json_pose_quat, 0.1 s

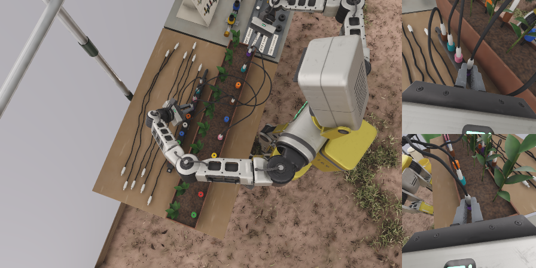R 431 -224 140, -12 81 -57, 98 18 5, 11. L 484 175 77, -26 -78 -57, -94 34 -5, 11. Base. Camera 222 407 1135, 13 -15 -98, -77 -64 0
{"right": {"position": [0.431, -0.224, 0.140], "rotation": [0.341, -0.557, -0.688, -0.316], "gripper": 0.011}, "left": {"position": [0.484, 0.175, 0.077], "rotation": [0.367, 0.497, -0.733, 0.284], "gripper": 0.011}, "base": [0.000, 0.000, 0.000]}

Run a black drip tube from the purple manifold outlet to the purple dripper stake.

{"right": {"position": [0.431, -0.224, 0.145], "rotation": [0.342, -0.557, -0.688, -0.314], "gripper": 0.000}, "left": {"position": [0.486, 0.175, 0.081], "rotation": [0.367, 0.499, -0.732, 0.283], "gripper": 0.000}}
